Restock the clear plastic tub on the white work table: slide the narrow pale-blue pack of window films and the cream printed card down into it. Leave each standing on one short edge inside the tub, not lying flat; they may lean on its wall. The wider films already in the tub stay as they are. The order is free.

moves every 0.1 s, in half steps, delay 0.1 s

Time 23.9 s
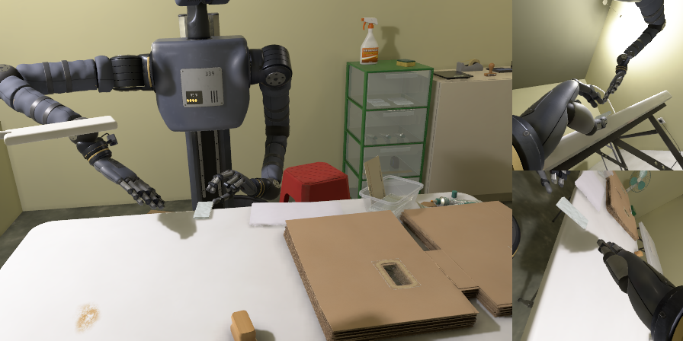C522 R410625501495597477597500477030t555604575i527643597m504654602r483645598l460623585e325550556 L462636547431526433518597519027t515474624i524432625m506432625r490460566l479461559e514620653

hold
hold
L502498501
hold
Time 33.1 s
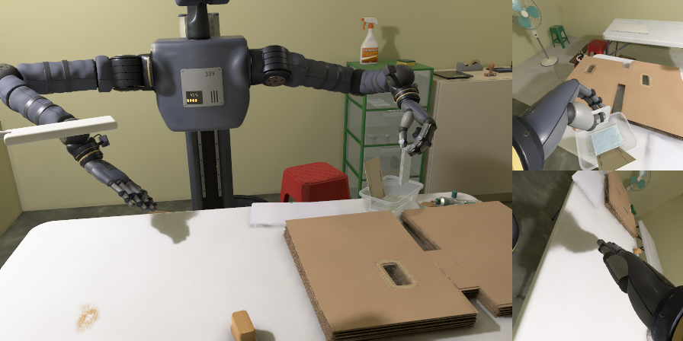C522 R409624500494597477597500477030t555604575i527643597m504654602r483645598l460623585e325550556 L594597521460583462429498570004t515464624i523445625m506445625r490457556l478459551e585574635

L503538497
L506540496
L506540496e496514499
L503538497e493524495
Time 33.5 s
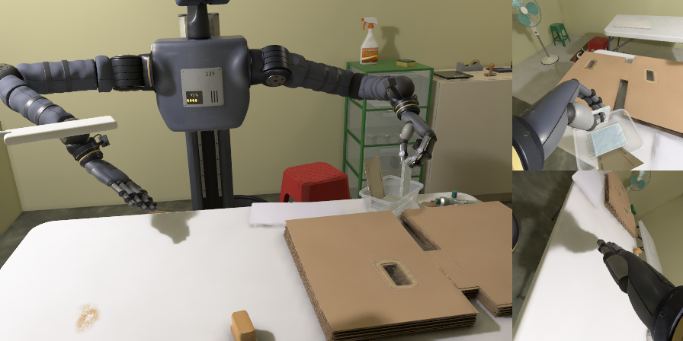C522 R409624500494597477597500477030t555604575i527643597m504654602r483645598l460623585e325550556 L595606520461584462428498570004t515464624i523445625m506445625r490457556l478459551e584578635

L503532499e494518500
L502526501e497506503
L500520500501500503500e501502498
L501516498505500504500
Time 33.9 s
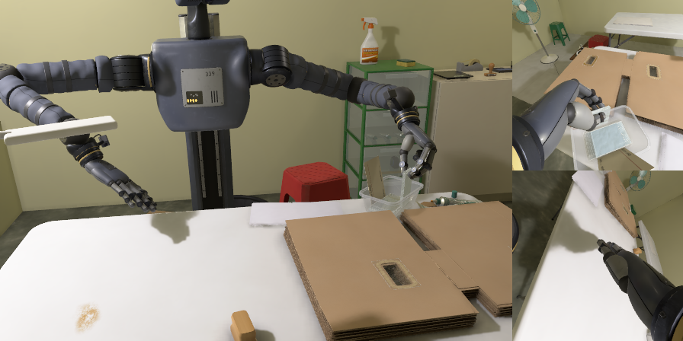C522 R409624500494597477597500477030t555604575i527643597m504654602r483645598l460623585e325550556 L595612520460583462428497570004t515464624i523445625m506445625r490457556l478459551e583580635

L506514496509500510500t500491498
L510510491512500515500
L510508489514500515500i500505498
L510508491514500514500
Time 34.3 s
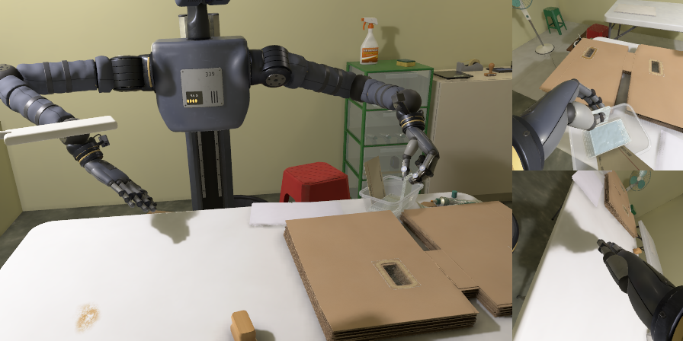C522 R409624500494597477597500477030t555604575i527643597m504654602r483645598l460623585e325550556 L597615519452582469429485569004t515464624i523445625m506445625r490457556l478459551e586576630

L506504494509500510500
L503502499
hold
hold
